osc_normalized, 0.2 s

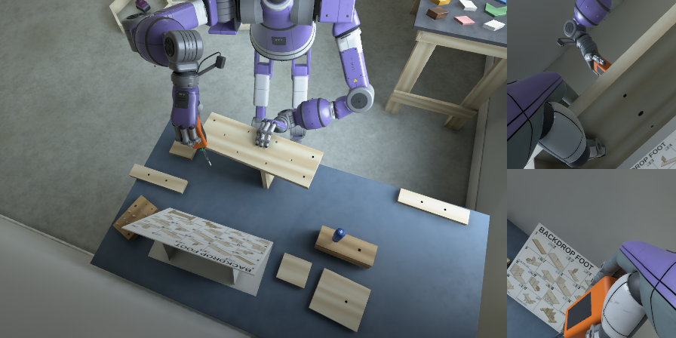R 589 -161 457, 3 3 -100, 100 -9 2, 34, tips 0 20 122, 19 66 124, 5 71 125, -10 74 122. L 460 -28 172, 97 -26 1, 6 17 -98, 12, tips 16 -32 125, 21 -60 125, 5 -58 125, -12 -55 121. Base. Camera 1005 95 1194, -40 -12 -91, -12 99 -8

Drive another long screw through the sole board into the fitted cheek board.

[-0.085, 0.261, -0.013, 0.000, 0.000, 0.000, 0.62, 0.000, 0.000, 0.000, 0.000, 0.000, 0.000, 0.000, 0.000, 0.000, 0.000, 0.000, 0.000, 0.000, 0.000, 0.000, 0.000, 0.000, 0.000, 1.00, 0.000, 0.000, 0.000, 0.000, 0.000, 0.000, 0.000, 0.000, 0.000, 0.000, 0.000, 0.000, 0.000, 0.000, 0.000]
